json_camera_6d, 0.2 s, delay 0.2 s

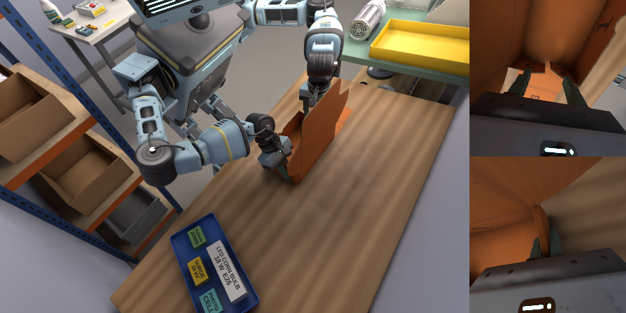R 178 57 863, 50 72 48, -65 68 -34, 10. L 289 -145 915, 19 60 78, -81 -36 47, 63. Base. Camera 776, -20 -59 -78
{"right": {"position": [0.178, 0.057, 0.863], "rotation": [0.572, 0.143, -0.808, -0.649, 0.682, -0.338], "gripper": 0.010}, "left": {"position": [0.289, -0.145, 0.915], "rotation": [-0.562, 0.714, -0.417, -0.806, -0.360, 0.470], "gripper": 0.063}, "base": [0.000, 0.000, 0.000]}

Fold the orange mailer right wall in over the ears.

{"right": {"position": [0.182, 0.072, 0.872], "rotation": [0.571, 0.156, -0.806, -0.660, 0.671, -0.337], "gripper": 0.009}, "left": {"position": [0.293, -0.136, 0.930], "rotation": [-0.566, 0.719, -0.404, -0.805, -0.375, 0.460], "gripper": 0.064}, "base": [0.000, 0.000, 0.000]}
